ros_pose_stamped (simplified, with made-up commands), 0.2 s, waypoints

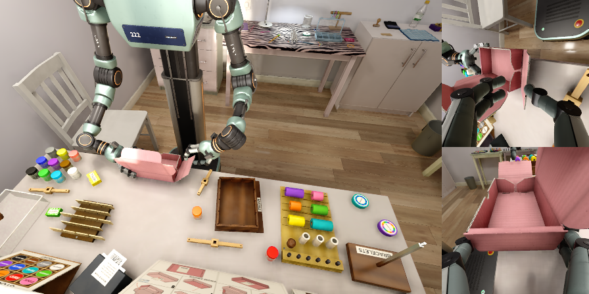R 361 -95 25, 0 90 -44, 100 -1 0, 115, tips 0 -66 146, 12 66 146, -12 66 147. L 365 168 111, -2 -71 -71, 3 71 -71, 28, tips 0 22 145, 12 -23 147, -12 -23 147. Base. Camera 905 373 817, -66 -10 -74, -16 99 1
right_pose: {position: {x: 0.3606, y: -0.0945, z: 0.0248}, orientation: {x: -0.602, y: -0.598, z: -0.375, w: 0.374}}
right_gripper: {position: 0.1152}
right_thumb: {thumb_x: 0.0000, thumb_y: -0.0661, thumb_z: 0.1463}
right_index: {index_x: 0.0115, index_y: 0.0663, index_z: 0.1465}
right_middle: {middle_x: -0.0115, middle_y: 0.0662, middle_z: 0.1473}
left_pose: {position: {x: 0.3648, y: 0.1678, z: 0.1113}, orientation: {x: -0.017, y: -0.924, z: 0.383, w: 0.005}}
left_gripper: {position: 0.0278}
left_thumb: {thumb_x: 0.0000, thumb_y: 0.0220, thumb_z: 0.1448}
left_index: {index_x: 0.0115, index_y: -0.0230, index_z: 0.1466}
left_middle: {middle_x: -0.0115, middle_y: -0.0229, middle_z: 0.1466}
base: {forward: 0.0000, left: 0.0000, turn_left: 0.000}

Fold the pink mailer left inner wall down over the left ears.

right_pose: {position: {x: 0.3608, y: -0.0948, z: 0.0251}, orientation: {x: -0.601, y: -0.598, z: -0.376, w: 0.374}}
right_gripper: {position: 0.1004}
right_thumb: {thumb_x: 0.0000, thumb_y: -0.0418, thumb_z: 0.1499}
right_index: {index_x: 0.0115, index_y: 0.0463, index_z: 0.1501}
right_middle: {middle_x: -0.0115, middle_y: 0.0480, middle_z: 0.1502}
left_pose: {position: {x: 0.3660, y: 0.2064, z: 0.1056}, orientation: {x: -0.014, y: -0.931, z: 0.364, w: 0.004}}
left_gripper: {position: 0.0297}
left_thumb: {thumb_x: 0.0000, thumb_y: 0.0237, thumb_z: 0.1458}
left_index: {index_x: 0.0115, index_y: -0.0231, index_z: 0.1463}
left_middle: {middle_x: -0.0115, middle_y: -0.0233, middle_z: 0.1464}
